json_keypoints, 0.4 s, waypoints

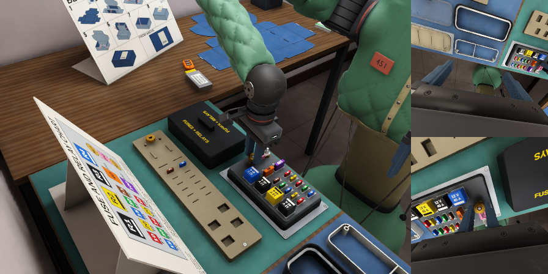R 612 -71 69, 0 0 -100, -14 -99 0, 23. L 615 283 279, 0 0 -100, 0 -100 0, 110. Camera 1098 324 686, -47 -57 -68, -79 61 3
{"right": {"points": [612.7, -71.6, 189.5, 615.3, -49.9, 69.5, 609.3, -92.6, 69.4]}, "left": {"points": [615.2, 283.0, 398.6, 615.1, 218.0, 278.6, 614.9, 348.0, 278.6]}}

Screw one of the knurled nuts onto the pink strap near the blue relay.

{"right": {"points": [612.6, -71.5, 190.4, 627.5, -62.5, 70.3, 597.0, -80.4, 70.4]}, "left": {"points": [614.9, 283.0, 398.7, 614.9, 218.2, 278.6, 614.7, 348.2, 278.8]}}
